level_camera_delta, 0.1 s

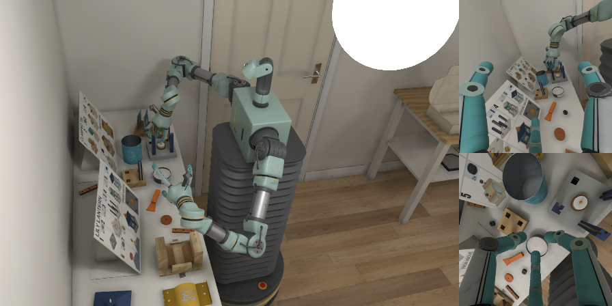R -248 1299 1598, -31 95 -5, 91 31 27, 34, tips 0 -25 146, 22 13 146, -22 13 146. L -130 1124 1152, -42 7 90, 88 -22 43, 142, tips 0 82 147, 71 -41 147, -71 -41 147. Base. Camera 1491, 6 65 76, 100 -9 0

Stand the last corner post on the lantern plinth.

R460507424500499486501t500500500i500500500m500500500 L500500500 B500500500
